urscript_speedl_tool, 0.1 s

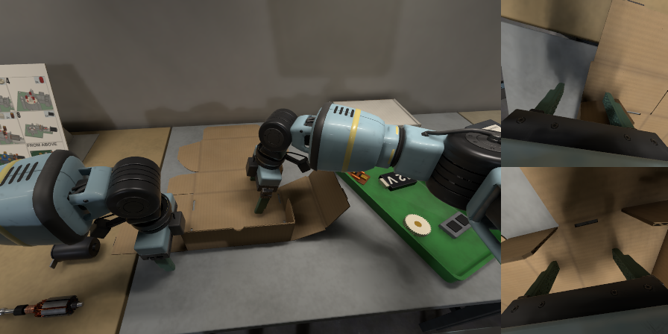R 16 481 370, -21 98 -2, 10 0 -99, 99. L -171 471 214, 0 100 1, -9 -1 100, 73. Base. Head -5 46. Camera 498, 0 72 70, 100 0 0

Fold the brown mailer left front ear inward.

speedl(in_tool([0.000, 0.000, 0.000, 0.00, 0.00, 0.00]), a=5) # right
rq_move(24) # right
speedl(in_tool([-0.111, 0.027, 0.001, 0.00, 0.00, 0.00]), a=5) # left
rq_move(86) # left
set_base([0.000, 0.000, 0.00])
set_head([0.00, 0.00])
